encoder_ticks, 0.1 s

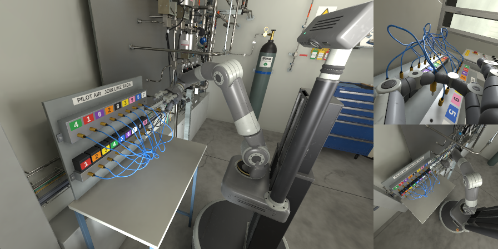R joints -13 24 -47 95 -58 -140 94, 561 29 1003, 3 88 -47, -20 47 86, 0, tips 0 -14 158, 30 95 176, 0 6 160, -30 95 176. Torso joints 511. Camera 97 750 1353, 36 -82 -45, -90 -43 6
1900,2327,1509,3126,1384,453,3117,0,0,-14,158,30,95,176,0,6,160,-30,95,176,511

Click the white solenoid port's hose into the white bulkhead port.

1952,2349,1565,3091,1448,472,3216,0,0,-6,153,30,94,176,0,-8,151,-30,95,176,511
